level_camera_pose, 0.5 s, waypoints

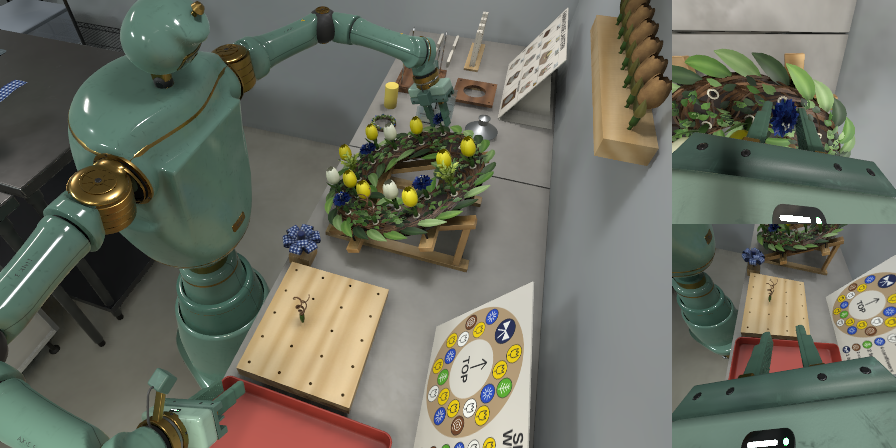R -184 717 286, 40 57 72, 90 -39 -20, 34. L 288 770 1078, 38 90 -18, 74 -42 -53, 33. Base. Camera 971, -1 75 67, 100 1 0
R454679321540557572590461480034 L572692519538590482574458447033 B500500500

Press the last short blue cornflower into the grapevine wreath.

L573694519538591482574459447030
